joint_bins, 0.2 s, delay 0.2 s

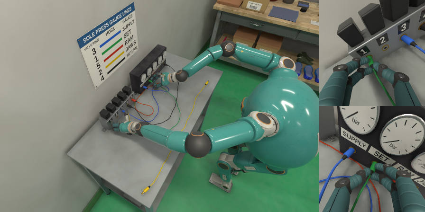R joints 133 16 -119 62 -122 43 -25, 738 106 49, 82 12 -56, 42 -79 45, 3, tips 0 -11 146, 12 15 146, -12 3 143. L joints 124 89 -127 82 -127 7 -56, 704 506 49, 83 2 -55, -27 -86 -44, 3, tips 0 11 145, 12 -14 146, -12 -4 143. Torso joints 378. Base. Camera 183 844 945, 35 -51 -78, -82 -57 1

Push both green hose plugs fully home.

133 133 128 147 118 135 144 0 128 128 128 128 128 128 128 128 128 115 142 152 145 110 140 133 1 128 128 128 128 128 128 128 128 128 128 129 128 128
